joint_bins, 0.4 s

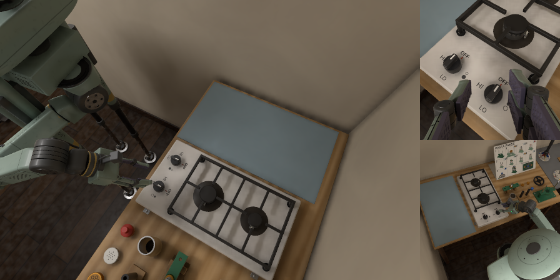R joints 113 82 -57 133 -67 80 -8, 546 -178 164, 55 32 -77, 51 -86 0, 43. Torso joints 603. Base. Camera 835 -303 835, -19 41 -89, 92 39 -2

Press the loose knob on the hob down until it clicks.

129 132 138 123 138 134 126 131 128 128 128 128
